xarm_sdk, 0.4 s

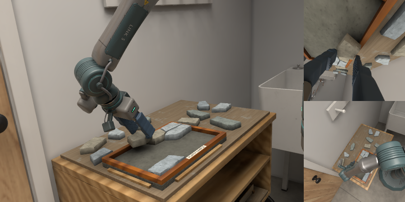R 580 267 86, 11 -60 -79, 99 8 8, 48. Base. Camera 2 836 397, 63 -72 -27, -77 -64 -9
arm.set_servo_cartesian([579.8, 267.0, 85.7, 174.1, 37.4, 91.2])
arm.set_gripper_position(450)
base.move(0.0, 0.0, 0.0)

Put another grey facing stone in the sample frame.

arm.set_servo_cartesian([578.5, 263.6, 81.3, 174.2, 37.5, 93.2])
arm.set_gripper_position(366)
base.move(0.0, 0.1, 0.0)
